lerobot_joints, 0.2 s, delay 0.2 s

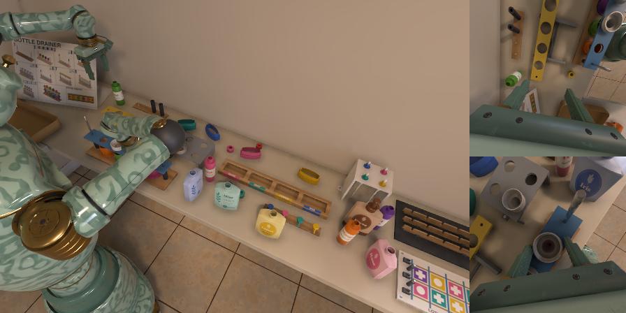R joints 108 2 -112 106 -133 99 105, 427 -3 109, 36 -20 -91, -50 -87 0, 63. L joints 137 54 -126 87 -103 109 -85, 500 379 283, 0 0 -100, -97 -26 0, 70. Torso joints 341. Base. Camera 80 -655 902, 55 39 -74, 65 -76 8
{"right_j1.pos": 108.2, "right_j2.pos": 2.2, "right_j3.pos": -112.1, "right_j4.pos": 105.9, "right_j5.pos": -133.3, "right_j6.pos": 99.4, "right_j7.pos": 104.5, "right_grip.pos": 57, "left_j1.pos": 137.3, "left_j2.pos": 53.7, "left_j3.pos": -126.0, "left_j4.pos": 86.8, "left_j5.pos": -102.6, "left_j6.pos": 109.2, "left_j7.pos": -84.6, "left_grip.pos": 64, "t1.pos": 341.2, "forward.pos": 0.0, "left.pos": 0.0, "turn_left.pos": 0.0}

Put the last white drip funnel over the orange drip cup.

{"right_j1.pos": 113.1, "right_j2.pos": 5.1, "right_j3.pos": -109.1, "right_j4.pos": 108.2, "right_j5.pos": -129.6, "right_j6.pos": 101.6, "right_j7.pos": 101.1, "right_grip.pos": 57, "left_j1.pos": 132.9, "left_j2.pos": 50.4, "left_j3.pos": -122.8, "left_j4.pos": 89.2, "left_j5.pos": -101.3, "left_j6.pos": 105.4, "left_j7.pos": -76.7, "left_grip.pos": 60, "t1.pos": 341.2, "forward.pos": 0.0, "left.pos": -0.1, "turn_left.pos": 0.0}
